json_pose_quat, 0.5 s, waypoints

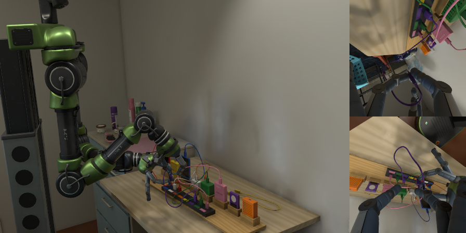R 429 -246 228, 20 34 -92, -77 64 7, 66, tips 0 -22 146, 12 101 130, -12 21 147. L 421 -181 164, 59 -65 -48, 79 31 54, 50, tips 0 14 145, 12 -103 128, -12 -3 143. Base. Camera 147 -1555 748, 22 95 -23, 97 -23 -5
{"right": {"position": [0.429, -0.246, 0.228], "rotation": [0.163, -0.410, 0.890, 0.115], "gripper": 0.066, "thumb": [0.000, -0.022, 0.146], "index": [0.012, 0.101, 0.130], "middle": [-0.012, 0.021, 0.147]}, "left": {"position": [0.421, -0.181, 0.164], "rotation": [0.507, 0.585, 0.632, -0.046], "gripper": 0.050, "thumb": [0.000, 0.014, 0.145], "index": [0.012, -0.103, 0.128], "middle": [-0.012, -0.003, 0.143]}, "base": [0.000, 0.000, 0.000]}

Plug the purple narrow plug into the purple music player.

{"right": {"position": [0.432, -0.231, 0.233], "rotation": [0.152, -0.423, 0.887, 0.109], "index": [0.012, 0.104, 0.128]}, "left": {"position": [0.439, -0.199, 0.172], "rotation": [0.512, 0.551, 0.649, -0.116], "gripper": 0.036, "thumb": [0.000, 0.010, 0.145], "middle": [-0.012, 0.003, 0.140]}}
